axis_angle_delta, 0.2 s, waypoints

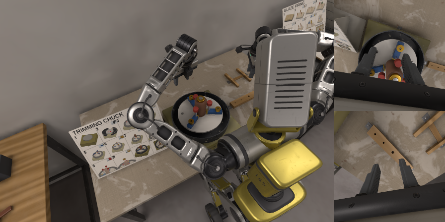R 378 -244 223, 0 0 -100, 87 -49 0, 38. L 419 139 333, 24 2 -97, 10 -99 0, 51. Base. Camera -109 385 895, 57 -16 -80, -42 -90 -12

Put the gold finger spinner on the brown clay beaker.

right position: 0.0 0.0 0.0
left position: 4.0 2.3 0.4; rotation: -0.12 0.64 0.76 15.8
base: 0.0 0.0 0.0
